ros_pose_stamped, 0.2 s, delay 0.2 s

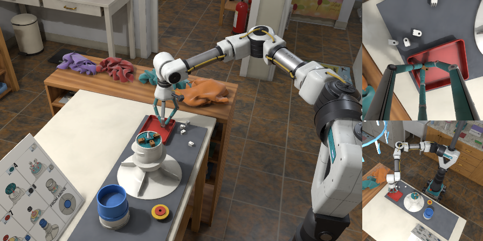R 618 -386 28, 0 0 -100, 80 60 0, 8, tips 0 -7 198, 11 6 198, -10 5 198. Base. Camera 322 717 979, 15 -76 -63, -97 -23 4
pose: {position: {x: 0.6178, y: -0.3865, z: 0.0284}, orientation: {x: 0.448, y: 0.894, z: 0.000, w: 0.000}}
gripper: {position: 0.0078}
thumb: {thumb_x: 0.0000, thumb_y: -0.0074, thumb_z: 0.1980}
index: {index_x: 0.0108, index_y: 0.0062, index_z: 0.1981}
middle: {middle_x: -0.0097, middle_y: 0.0052, middle_z: 0.1983}
base: {forward: 0.0000, left: 0.0000, turn_left: 0.000}

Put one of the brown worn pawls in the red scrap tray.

pose: {position: {x: 0.6183, y: -0.3867, z: 0.0278}, orientation: {x: 0.448, y: 0.894, z: 0.000, w: 0.000}}
gripper: {position: 0.0111}
thumb: {thumb_x: 0.0000, thumb_y: -0.0095, thumb_z: 0.1983}
index: {index_x: 0.0124, index_y: 0.0074, index_z: 0.1985}
middle: {middle_x: -0.0109, middle_y: 0.0061, middle_z: 0.1984}
base: {forward: -0.0001, left: 0.0000, turn_left: 0.000}
